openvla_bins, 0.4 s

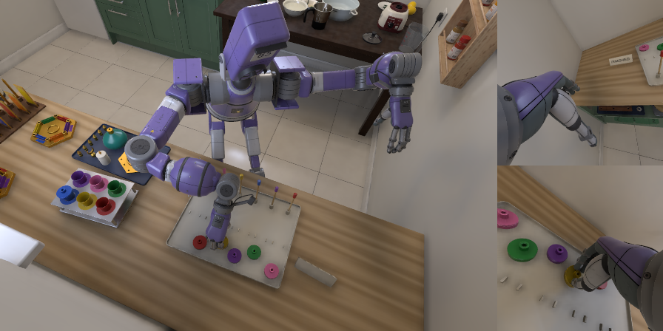R -95 258 920, -5 56 83, -34 77 -54, 19, tips 15 30 125, 24 63 126, 6 64 125, -10 40 66. L 451 -98 875, -5 56 83, -15 -82 55, 96, tips 15 12 123, 21 -106 124, 4 -106 125, -13 -107 122. Base. Camera 944, 5 -56 -83

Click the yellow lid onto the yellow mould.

128 129 129 128 128 128 0 128 133 128 128 122 128 128 123 128 128 128 128 128 128 128 128 128 128 255 128 128 128 128 128 128 128 128 128 128 128 128 128 128 128
